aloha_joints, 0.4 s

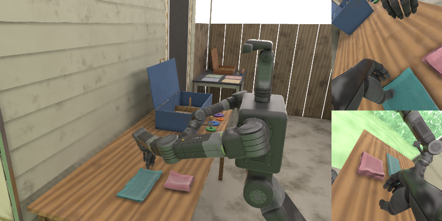R joints 55 73 -75 116 101 -39 -43, 365 -212 882, 5 13 -99, 33 93 14, 29, tips 15 25 124, 21 69 125, 4 69 125, -13 69 122, -28 71 109. L joints 71 -4 -82 39 93 -62 -54, 539 -84 827, 0 14 -99, -1 99 14, 29, tips 14 -25 125, 21 -69 125, 4 -69 126, -13 -70 121, -28 -71 109. Torso joints 319. Base. Camera 15 1083 1572, 33 -89 -31, -94 -35 1
[1.243, -0.066, -1.423, 0.684, 1.622, -1.080, -0.947, 0.30, 0.014, -0.025, 0.125, 0.021, -0.069, 0.125, 0.004, -0.069, 0.126, -0.013, -0.070, 0.121, -0.028, -0.071, 0.109, 0.956, 1.272, -1.309, 2.031, 1.768, -0.677, -0.756, 0.30, 0.015, 0.025, 0.124, 0.021, 0.069, 0.125, 0.004, 0.069, 0.125, -0.013, 0.069, 0.122, -0.028, 0.071, 0.109, 0.319, 0.000, 0.000, 0.000]

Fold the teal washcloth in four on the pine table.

[1.221, -0.095, -1.418, 0.627, 1.619, -1.066, -0.984, 0.30, 0.015, -0.026, 0.125, 0.021, -0.068, 0.125, 0.004, -0.069, 0.126, -0.013, -0.070, 0.121, -0.028, -0.071, 0.109, 0.956, 1.272, -1.309, 2.031, 1.768, -0.677, -0.756, 0.31, 0.015, 0.025, 0.124, 0.021, 0.068, 0.125, 0.004, 0.068, 0.125, -0.013, 0.068, 0.122, -0.028, 0.072, 0.109, 0.319, 0.000, 0.000, 0.000]
